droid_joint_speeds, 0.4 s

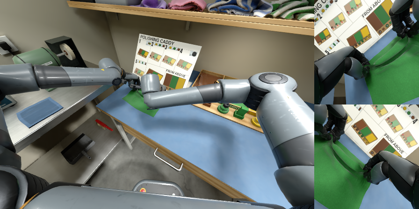R joints 85 34 -87 108 49 -89 114, 562 42 854, 3 0 -100, 95 -31 3, 0, tips 16 45 120, 24 58 124, 6 58 125, -13 52 121. L joints 86 74 -97 106 83 -29 21, 641 189 853, 2 -4 -100, -82 56 -4, 0, tips 18 -48 119, 25 -61 125, 6 -59 124, -13 -54 121. Torso joints 545. Base. Head 5 49. Camera 128 7 1297, 66 5 -75, 8 -100 0

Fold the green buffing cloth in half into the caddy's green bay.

[0.01, 0.01, 0.03, 0.01, 0.02, -0.02, -0.02, 1.00, 0.000, 0.000, 0.000, 0.000, 0.000, 0.000, 0.000, 0.000, 0.000, 0.000, 0.000, 0.000, 0.02, 0.01, 0.02, 0.01, 0.04, -0.03, -0.02, 1.00, 0.000, 0.000, 0.000, 0.000, 0.000, 0.000, 0.000, 0.000, 0.000, 0.000, 0.000, 0.000, 0.000, 0.000, 0.000, 0.000, 0.00, 0.00]
